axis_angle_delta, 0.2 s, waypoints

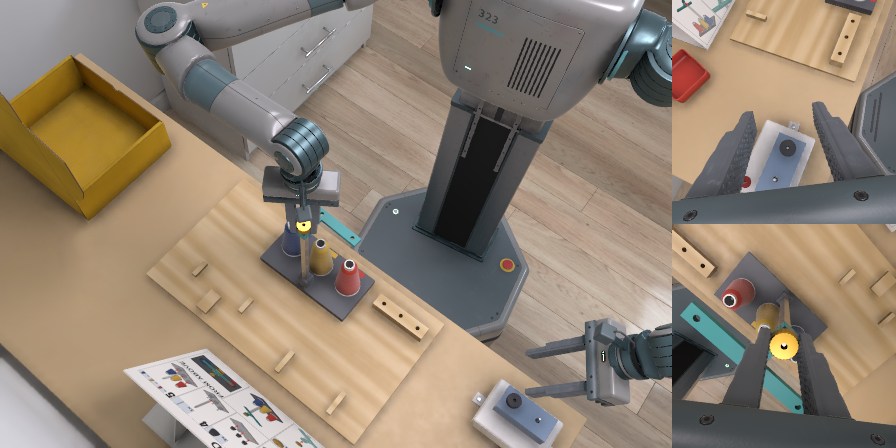R 481 -213 297, 0 0 -100, 42 -91 0, 27. L 519 277 260, 20 -54 -82, -94 -35 0, 58. Camera 969 92 1403, -42 -20 -89, -48 88 2

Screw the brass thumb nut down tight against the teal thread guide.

right position: 0.0 0.0 0.0; rotation: 0.00 0.00 -1.00 21.5; gripper: 0.0
left position: 0.0 0.0 0.0; rotation: 0.93 0.29 0.23 0.6
